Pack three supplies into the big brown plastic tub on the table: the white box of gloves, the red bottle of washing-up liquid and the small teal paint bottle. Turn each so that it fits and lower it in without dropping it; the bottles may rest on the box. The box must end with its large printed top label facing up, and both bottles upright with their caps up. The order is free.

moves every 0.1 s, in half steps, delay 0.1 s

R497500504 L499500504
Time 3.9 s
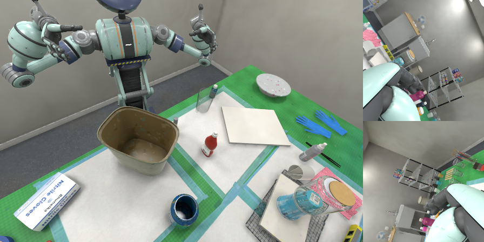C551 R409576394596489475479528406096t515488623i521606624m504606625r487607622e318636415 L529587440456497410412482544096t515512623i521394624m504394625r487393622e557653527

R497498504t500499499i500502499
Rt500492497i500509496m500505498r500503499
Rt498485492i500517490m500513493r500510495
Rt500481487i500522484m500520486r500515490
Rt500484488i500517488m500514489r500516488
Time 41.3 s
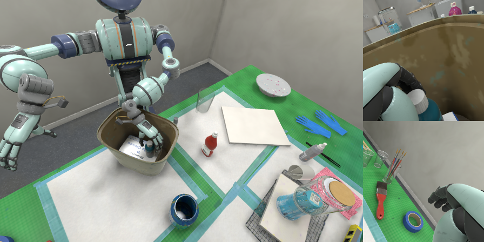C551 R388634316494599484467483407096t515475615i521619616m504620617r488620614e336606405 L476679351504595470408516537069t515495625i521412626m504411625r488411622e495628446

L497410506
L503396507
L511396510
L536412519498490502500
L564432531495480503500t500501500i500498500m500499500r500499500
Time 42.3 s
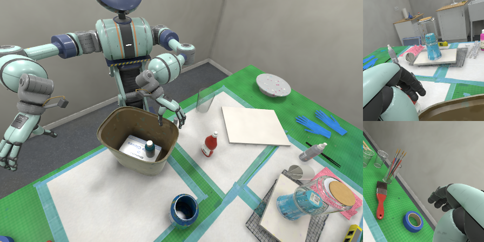C551 R388635317494599484467483407096t515475615i521619616m504620617r488620614e336606405 L502644361509594466402514512071t515496625i521410626m504410625r488410622e512609454

L595500542493474503500
L595516542493472503500
L591530541493470503500
L583546538493470503500
L578558535493472503500
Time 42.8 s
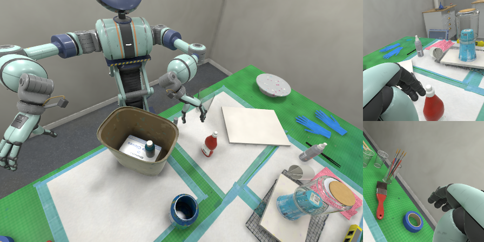C551 R388634317494599484467483407096t515475615i521619616m504620617r488620614e336606405 L528648372515592463402510485071t515496625i521410626m504410625r488410622e528612463

L572570532493474503500
L565576529495476503500
L555578526495478503500
L547574523496480501500
L534558517496484501500
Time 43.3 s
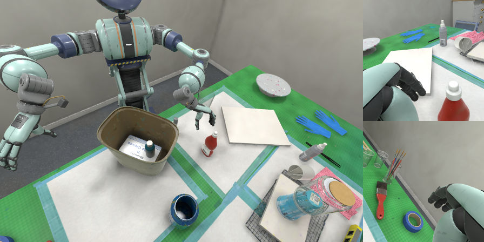C551 R388634317494599484467483407096t515475615i521619616m504620617r488620614e336606405 L547669379521590462407506463071t515496625i521410626m504410625r488410622e536622469

L520538513498490502500
L509516509498494500500
L501502506
L497498504500500500500
hold
L498500500
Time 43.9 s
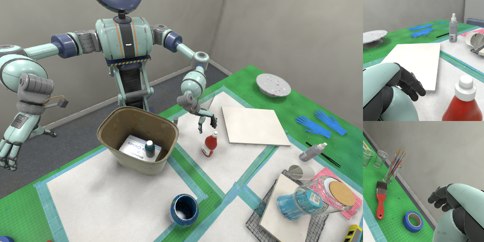C551 R388634317494599484467483407096t515475615i521619616m504620617r488620614e336606405 L551676381523590462410505456071t515496625i521410626m504410625r488410622e537627470

L503504492
L508512483
L512518473
L513522465
L515524464
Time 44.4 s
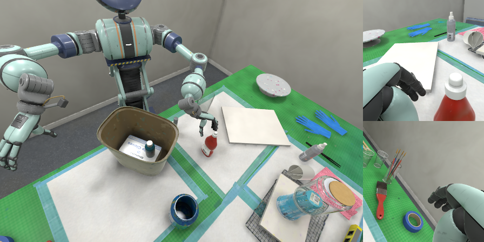C551 R388634317494599484467483407096t515475615i521619616m504620617r488620614e336606405 L553679376523590463410505456071t515496625i521410626m504410625r488410622e533629467

L515522468500500500500
L512516475
L508512487
L502506498
hold
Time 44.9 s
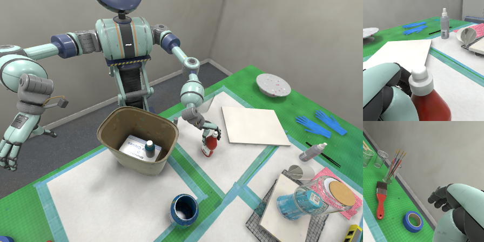C551 R388634316494599484467483407096t515475615i521619616m504620617r488620614e336606405 L557685367523590463410505456071t515496625i521410626m504410625r488410622e523632459

hold
Lt500499500m500502500r500501500
Lt500496500i500503500m500505500r500505500
Lt500493500i500506500m500508500r500508500
Lt500490500i500509500m500510500r500510500
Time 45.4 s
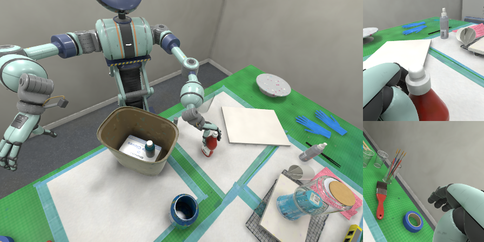C551 R388634317494599484467483407096t515475615i521619616m504620617r488620614e336606405 L557685366523590463410505456068t515495625i521411626m504413625r488411622e522632458

Lt500490500i500510500m500511500r500511500
Lt500490500i500510500m500510500r500511500
Lt500491500m500505500r500505500
Lt500503500i500505500m500501500r500503500
Lt500497499i500504499m500502499r500503500
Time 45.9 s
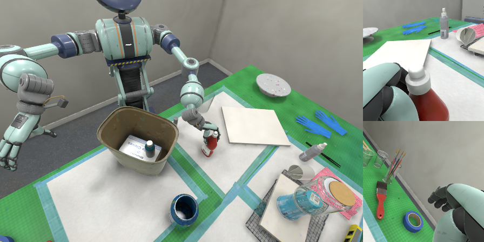C551 R388634317494599484467483407096t515475615i521619616m504620617r488620614e336606405 L557685366523590463410505456043t515483625i521424626m504426626r488427622e522632458

Lt501488498i500508499m500505499r500505500
Lt501479496i500511498m500506499
Lt502478495i500512497m500506498
Lt501476495i500513497m500508498r500504499
Lt501477495
hold
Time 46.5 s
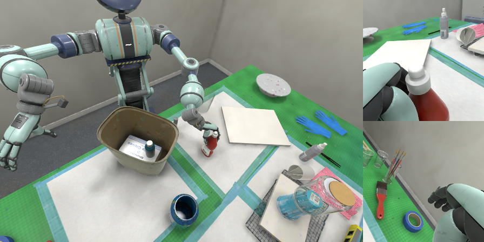C551 R388634316494599484467483407096t515475615i521619616m504620617r488620614e336606405 L557685366523590463410505456041t515483624i521426625m504427625r487431622e522632458

hold
hold
hold
L497496508
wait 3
L497476510
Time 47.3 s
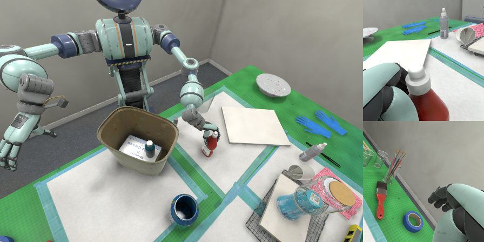C551 R388634317494599484467483407096t515475615i521619616m504620617r488620614e336606405 L557685366523590463410505456041t515483624i521427625m503428625r487431622e522632458

L495456509
L489434507500504500500
L475418507500510500500
L465404507498514500500
L461398507498516500500
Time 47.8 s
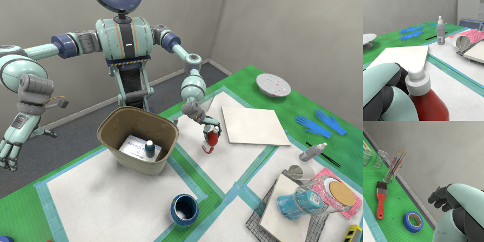C551 R389635316494599484467483407096t515475615i521619616m504620617r488620614e336606405 L554671366521590462408505461041t515483624i521427625m503427625r487431622e525626459

L457396504500518500500
L457394502500518500500
L457394504500518502500e481466491
L455396506500518502500
L451400505500518500500
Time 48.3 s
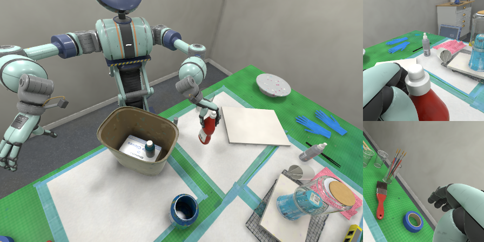C551 R388635316494599484467483407096t515475615i521619616m504620617r488620614e336606405 L543644365514590459403504476041t515483624i521427625m503427625r487431622e528612463

L443402502500518500500
L435410503500518500500
L425420501498520500500
L415432502498522500500
L407444503500522500500
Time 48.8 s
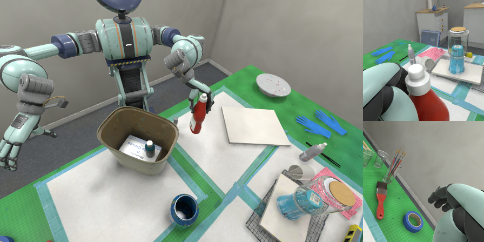C551 R388634316494599484467483407096t515475615i521619616m504620617r488620614e336606405 L526621364507590456400505494041t515483624i521427625m503427625r487431622e524600463

L399460502500522500500
L393474499500520500500
L393488499500518502500
L393496501500516502500
L393502501500516500500
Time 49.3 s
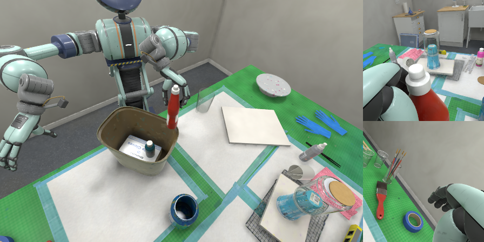C551 R388635316494599484467483407096t515475615i521619616m504620617r488620614e336606405 L498614363498590456401505513041t515483624i521427625m503427625r487431622e514595459

L393506501500518500500
L395514501500520500500e448522470
L395522501500520502500e449520475
L399532500500520502500e451520477
L407540499498520500500e455526477
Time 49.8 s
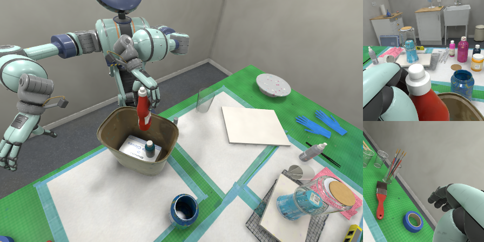C551 R388635316494599484467483407096t515475615i521619616m504620617r488620614e336606405 L469619361490590457405504530041t515483624i521427625m503427625r487431622e503596453

L419558501498518500500
L433574503500514500500
L457588504500508500500
L479596503
L493596503
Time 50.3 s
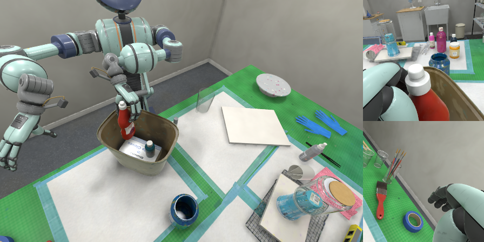C551 R388635316494599484467483407096t515475615i521619616m504620617r488620614e336606405 L451640360486590458409505542041t515483624i521427625m503427625r487431622e496604449

L497588506
L499566506
L499542506
L499516506
L501502506
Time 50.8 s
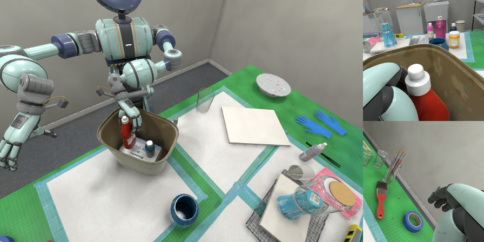C551 R388635316494599484467483407096t515475615i521619616m504620617r488620614e336606405 L451659360485590458409505542041t515483624i521427625m503427625r487431622e497615447

hold
hold
hold
hold
L497494506
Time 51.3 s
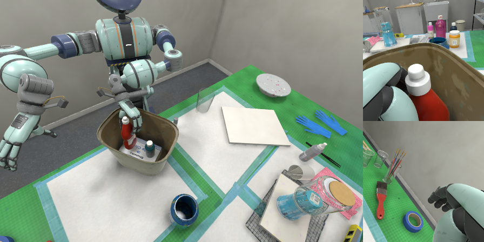C551 R388635316494599484467483407096t515475615i521619616m504620617r488620614e336606405 L451660360485590458409505542041t515483624i521427625m503427625r487431622e497616447

L497494508
hold
Li498513497m501508498r501504499
hold
hold
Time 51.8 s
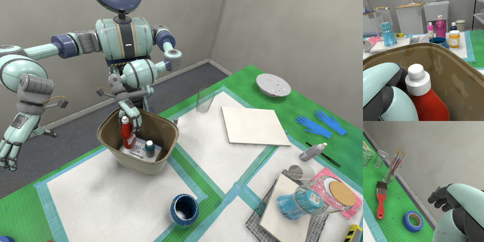C551 R388634316494599484467483407096t515475615i521619616m504620617r488620614e336606405 L451660361485590458409505542041t515483624i520427625m504428625r488431622e497616447

L501508506
L501522506
L499528506
L499522506
L499518506
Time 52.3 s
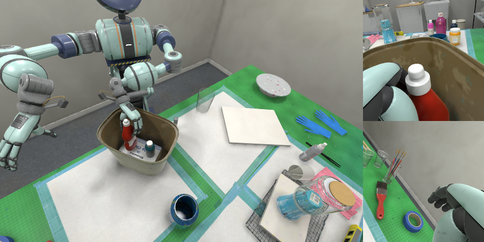C551 R388635316494599484467483407096t515475615i521619616m504620617r488620614e336606405 L451665361485590458409505542041t515483624i520427625m504428625r488431622e497618447

L499518504t501482497i500510498m501506498r500503499
Lt500494499i500503499m500502499r500501500
Lt500501500i500499500m500499500r500499500
L499496506
Li500499500m500499500r500499500
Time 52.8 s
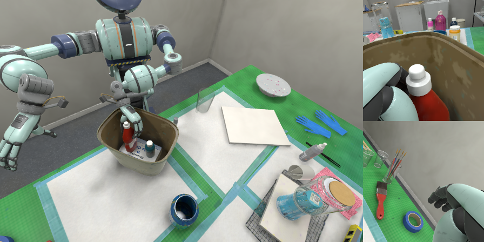C551 R388634316494599484467483407096t515475615i521619616m504620617r488620614e336606405 L451669361485590458409505542044t515485625i520425625m504426625r487431622e497620447

Lt500501500i500499500m500499500r500499500
Lt500502500i500497500m500497500r500497500
Lt500506500i500494500m500492500r500492500
Lt500507500i501491500m500490500r500487500
Lt500508500i501490500m500490500r500486500
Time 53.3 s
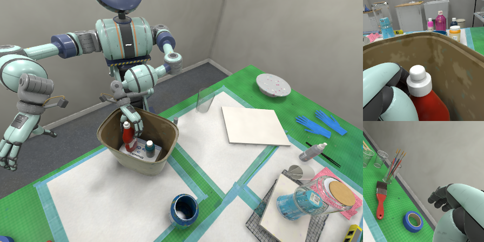C551 R388634317494599484467483407096t515475615i521619616m504620617r488620614e336606405 L451668361485590458409505542054t515489625i520420625m504420626r487424622e497620447

Lt500504500r500490500
hold
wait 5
L499500504
hold
hold
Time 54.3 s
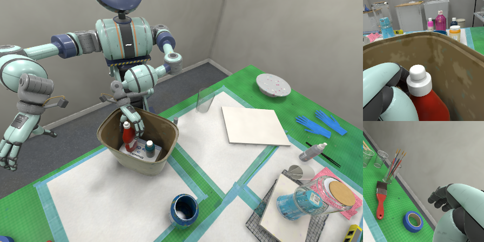C551 R388634317494599484467483407096t515475615i521619616m504620617r488620614e336606405 L451668361485590458409505542067t515495625i521412625m504412626r487412622e497620447

L498498502
hold
L497496504
L499478504
L499456504e496496499
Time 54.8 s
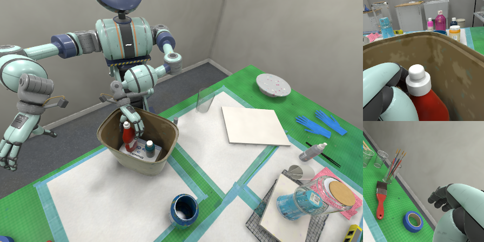C551 R388634317494599484467483407096t515475615i521619616m504620617r488620614e336606405 L451668361485590458409505542067t515495625i521412625m504412626r487412622e497620447

L499430504
L499412506
L502402514
L506402527
L514422557e531446521
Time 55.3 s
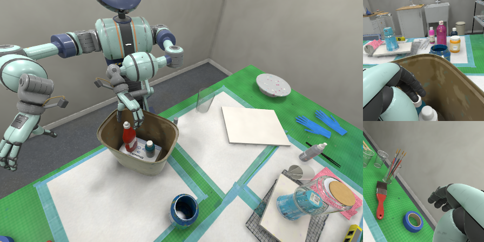C551 R388634317494599484467483407096t515475615i521619616m504620617r488620614e336606405 L452647362485590458409505542067t515494625i521412625m504412626r487412622e498611448

L523446582e554454530
L527464593
L526472589e556476530
L519480567e540470528
L512488546e525480520
